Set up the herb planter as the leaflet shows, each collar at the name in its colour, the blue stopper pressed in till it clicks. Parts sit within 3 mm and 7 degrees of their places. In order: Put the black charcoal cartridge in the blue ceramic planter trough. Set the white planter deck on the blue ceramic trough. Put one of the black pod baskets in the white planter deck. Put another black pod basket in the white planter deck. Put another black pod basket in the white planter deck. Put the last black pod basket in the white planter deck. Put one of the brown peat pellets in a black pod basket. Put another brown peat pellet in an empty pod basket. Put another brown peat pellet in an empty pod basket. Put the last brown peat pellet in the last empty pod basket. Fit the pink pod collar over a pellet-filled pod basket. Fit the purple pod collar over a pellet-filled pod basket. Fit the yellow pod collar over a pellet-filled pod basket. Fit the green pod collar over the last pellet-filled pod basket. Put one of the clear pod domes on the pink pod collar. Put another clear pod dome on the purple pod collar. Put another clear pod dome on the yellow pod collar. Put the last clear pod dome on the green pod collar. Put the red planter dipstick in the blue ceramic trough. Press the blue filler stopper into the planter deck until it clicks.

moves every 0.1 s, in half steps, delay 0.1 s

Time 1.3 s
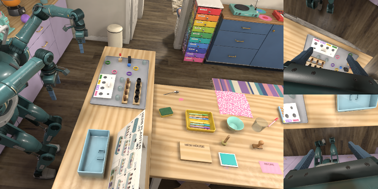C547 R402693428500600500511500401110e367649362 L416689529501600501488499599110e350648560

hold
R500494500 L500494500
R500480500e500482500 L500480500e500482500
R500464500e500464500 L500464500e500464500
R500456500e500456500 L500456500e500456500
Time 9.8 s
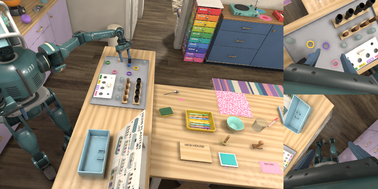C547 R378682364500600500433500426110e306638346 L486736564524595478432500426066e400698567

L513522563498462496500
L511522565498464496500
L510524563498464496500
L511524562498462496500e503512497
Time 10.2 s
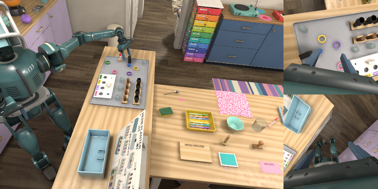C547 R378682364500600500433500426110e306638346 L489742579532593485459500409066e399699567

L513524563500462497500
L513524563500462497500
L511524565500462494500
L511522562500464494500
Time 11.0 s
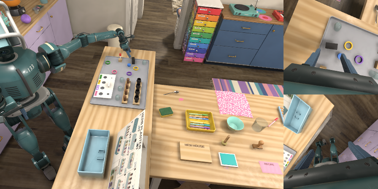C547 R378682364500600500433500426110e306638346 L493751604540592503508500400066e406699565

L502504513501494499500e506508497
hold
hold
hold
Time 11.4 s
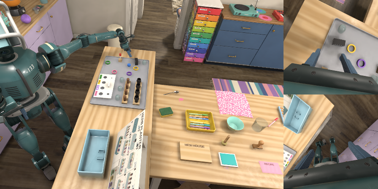C547 R378682364499600500433500426110e306638346 L493752606540591505511500401066e406700565

hold
L521500492500498494500
L545500484500496492500
L556500478501496490500
L554500479502496489500
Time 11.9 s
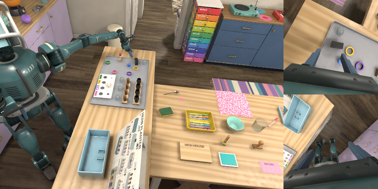C547 R378682364500600500433500426110e306638346 L498752604543590505512500401066e409700564

L543498485501498490500
L531498490500498494500
L514500494500498497500
L504498498
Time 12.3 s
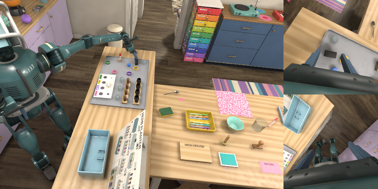C547 R378682364499600500433500426110e306638346 L508752600549587507515500401066e414700562

L499500501
hold
hold
L500520500500502500500
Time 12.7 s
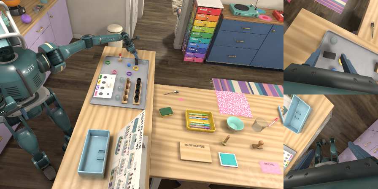C547 R378682364499600500433500426110e306638346 L508752600549587507515500401066e414700562

L500540500
L501544501e508518491
L500538500e505520491
L499532501
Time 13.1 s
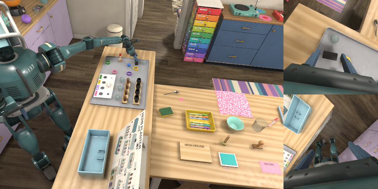C547 R378682364499600500433500426110e306638346 L508760600550587507514500401066e416703560

L499526501
L500514500
hold
hold
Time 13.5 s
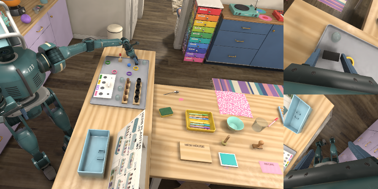C547 R378682364499600500433500426110e306638346 L508764600550587507514500401066e417705559

L500500500
hold
hold
hold
L500500500500500500480
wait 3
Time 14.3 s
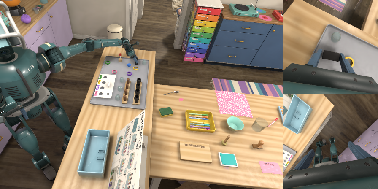C547 R378682364499600500433500426110e306638346 L508764600550587507514500401052e417705559

hold
hold
L498490496
L498472487
L497460468500502500500
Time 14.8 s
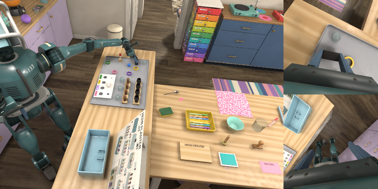C547 R378682364499600500433500426110e306638346 L508762599549587507514500401049e415704561

L495456441
L488460418500502500500e453496522
L485466402500502500500e457500517
L483472395500502500500e464500513
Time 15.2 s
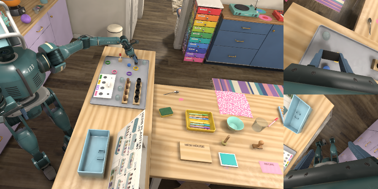C547 R378682364499600500433500426110e306638346 L506753585550586507513500401049e405702565

L481478393499504501500e473498508
L480480392e482498505
L477480392499502501500e489498503
L474482392e492496503
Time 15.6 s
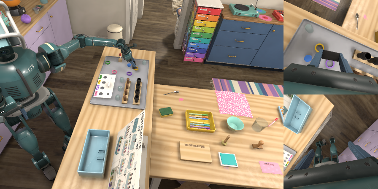C547 R378682364499600500433500426110e306638346 L502748562550587506511500401049e400702567

L474484392500504500500e499496501
L473486394e506496500
L471492395499502501500e517496496
L470496394499502501500e524494495
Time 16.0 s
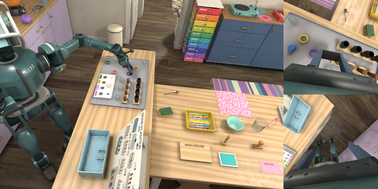C547 R378682364499600500433500426110e306638346 L496744538550586505509501400049e401701566

L469498392499504501500e532492492
L469496395e538492488
L469498395500504500500e547488484
L467498394e557482479
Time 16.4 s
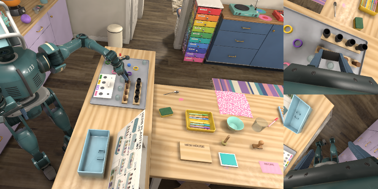C547 R378681364499600500433500426110e306638346 L489743515550587504508500400049e409698564

L466498392
L466496395499502501500
L466498395500504503500
L466498395
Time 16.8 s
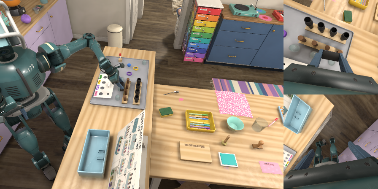C547 R378682364499600500433500426110e306638346 L482743491550587503506500400049e426691556

L466498395500502500500
L466498395500502500500
L466498395499502501500
L467496394499504501500e569458395
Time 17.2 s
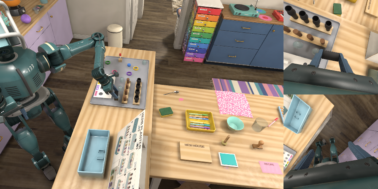C547 R378682364499600500433500426110e306638346 L475742468550587503504501400049e445681538

L467496394e560456384
L470496394500502500500
L470498394
L470496394499504501500
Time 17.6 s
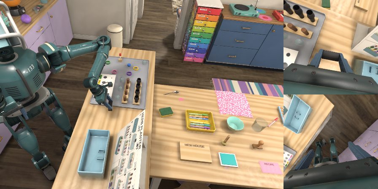C547 R378682364499600500433500426110e306638346 L468742445550587502502501400049e456674511

L471496392e513484382
L473498391e505484385
L474498392500504500500
L476502393
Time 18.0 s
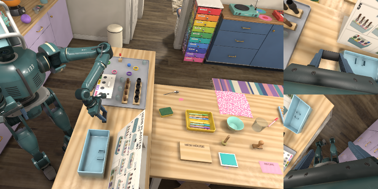C547 R378682364499600500433500426110e306638346 L462741421550587501501501400049e457671485

L478510393
L481524396497504500500
L483542403
L488550413
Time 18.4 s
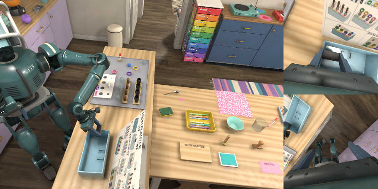C547 R378682364499600500433500426110e306638346 L457745398549587500499501400049e452676463

L491548424
L495538441500502500500
L497528459
L500518476499502499500
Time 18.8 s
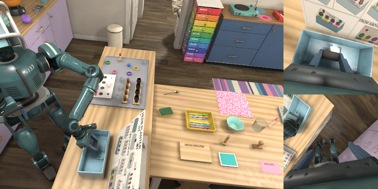C547 R378682364499600500433500426110e306638346 L455754383549587500498501400049e447682452

hold
hold
hold
hold
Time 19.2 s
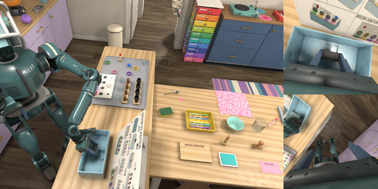C547 R378682364499600500433500426110e306638346 L455756380550587499497500400049e446684449

hold
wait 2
L511500497494500492500e500494500
L521502495488500484500e501496501
L527506495486500479500e500496500
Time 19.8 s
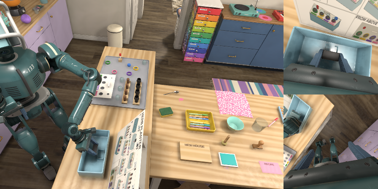C547 R378682364499600500433500426110e306638346 L457756380553584496497498400049e446683450

L527508495486500479500e500500500
L520504496491500483500e500504500
L511504500495500490500
L506506500
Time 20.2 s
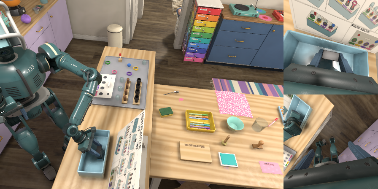C547 R378682364499600500433500426110e306638346 L462757379564576490496490401049e446684450

L501506499499500499500
L500506500
L499508501
L499508501
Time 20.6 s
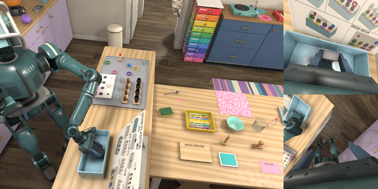C547 R378682364499600500433500426110e306638346 L462759379565575489496489401049e446685450

L499506501
L495504506
L491506510501500501500
L496508507506500511500
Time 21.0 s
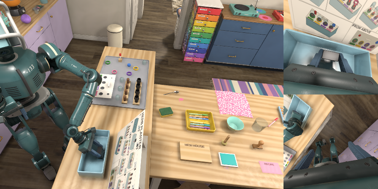C547 R378682364500600500433500426110e306638346 L462759379565575489496489401049e446685450

L501512499511500521500
L504518496515500525500
L504518496514500523500
L503510497508500515500
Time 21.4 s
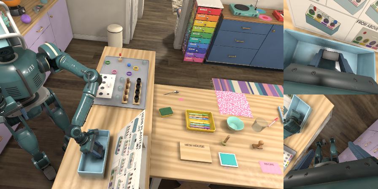C547 R378682364499600500433500426110e306638346 L462762379556583495497496400049e446686450

hold
L500504497
hold
hold
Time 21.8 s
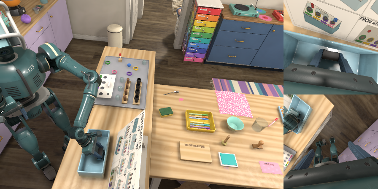C547 R378682364500600500433500426110e306638346 L463763379551586498497499400049e445687449

L501504499500500500517
hold
hold
L500500500
hold
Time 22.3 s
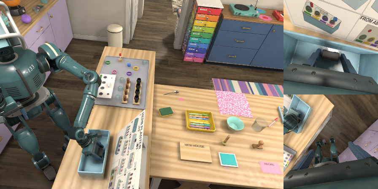C547 R378682364499600500433500426110e306638346 L463763379551586498497499400066e445688449

hold
L500486500
L499464501
L499452513500504503500
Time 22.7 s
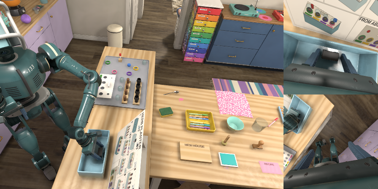C547 R378682364499600500433500426110e306638346 L463760379551586498497499400066e446685449

L498456528500510508500
L498464550501516514500
L495470571502524518500
L494474587504528520500
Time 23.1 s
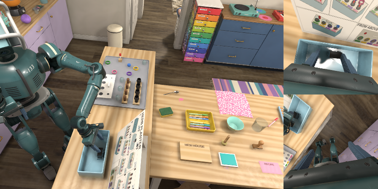C547 R378682364499600500433500426110e306638346 L462751390542591493485499401066e453679464

L493478594504530520500e532478610
L494484598506532517500e522480609
L496492602505534513500
L496498605505534510500
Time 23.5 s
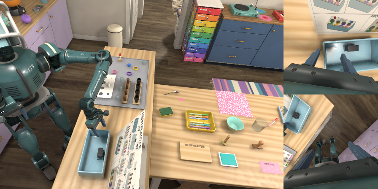C547 R378682364500600500433500426110e306638346 L460748408530595488465499406066e458676482

L496502605505534507500
L496508605504534504500
L496510605504534504500
L497512606504534504500
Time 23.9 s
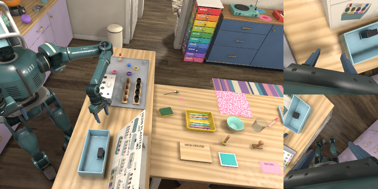C547 R378682364499600500433500426110e306638346 L459749434521597484439500421066e455678516

L497514606504534504500
L496514605504534504500
L496512605504534504500
L496514605504534504500
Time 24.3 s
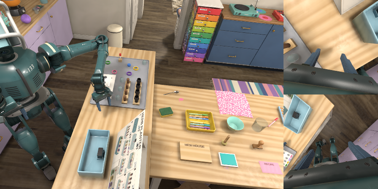C547 R378682364499600500433500426110e306638346 L458751455514597482423500436066e447682535

L497514606507534504500
L496514608510534504500
L496512608512534505500e419528561
L496512608512534505500e420528552
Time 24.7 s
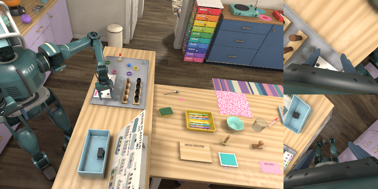C547 R378682364499600500433500426110e306638346 L457754478507599485409500458066e429688554

L497514606511534502500e423520543
L497514606513534501500e428512534
L499512608513534501500e432508527
L497512601511532502500e440502521
